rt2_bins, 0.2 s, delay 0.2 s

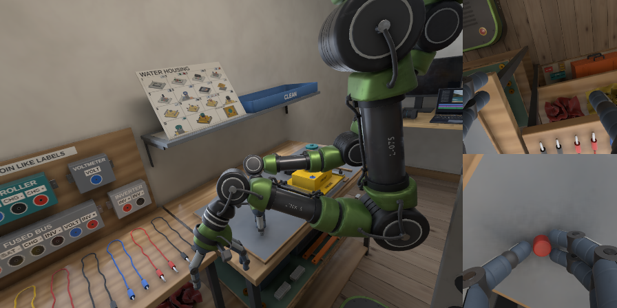R 408 196 31, 4 -4 -100, 70 -71 5, 19, tips 0 -18 146, 12 18 146, -12 17 147. L 298 458 124, -1 1 -100, 33 94 1, 109, tips 0 64 146, 12 -63 147, -12 -63 147. Base. Camera -73 655 586, 74 -58 -35, -65 -74 -16

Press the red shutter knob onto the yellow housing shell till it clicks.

0 128 128 128 128 128 128 255 128 133 124 128 125 126 128 125 125 128 128 128 128 128 128 33 128 128 128 128 128 128 128 128 128 128 128 128
